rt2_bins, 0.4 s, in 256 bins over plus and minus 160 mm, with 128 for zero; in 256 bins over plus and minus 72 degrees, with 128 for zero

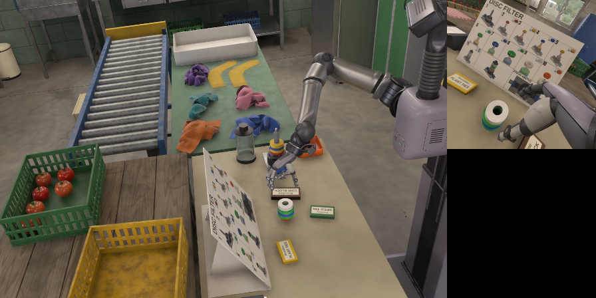R 525 12 120, 0 41 -91, 100 1 0, 72, tips 13 -3 105, 20 82 105, 6 81 105, -8 34 55. Base. Camera 750 1170 1093, -2 -83 -56, -99 10 -10

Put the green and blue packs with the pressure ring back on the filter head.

0 129 143 122 128 128 128 26 128 128 128 128 128 128 128 128 128 128 128 128 128 128 128
